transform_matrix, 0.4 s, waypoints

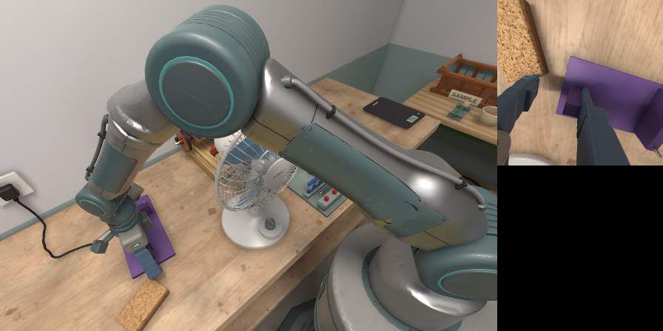R 567 287 38, 0 0 -100, 96 -26 0, 66. Base. Camera 135 322 658, 49 -52 -70, -75 -66 -4
matrix: 0.262 0.965 -0.005 0.567 0.965 -0.262 -0.004 0.287 -0.005 -0.003 -1.000 0.038; gripper: 0.066
base: 0.000 0.000 0.000

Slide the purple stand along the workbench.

matrix: 0.262 0.965 -0.006 0.568 0.965 -0.262 -0.005 0.287 -0.006 -0.004 -1.000 0.042
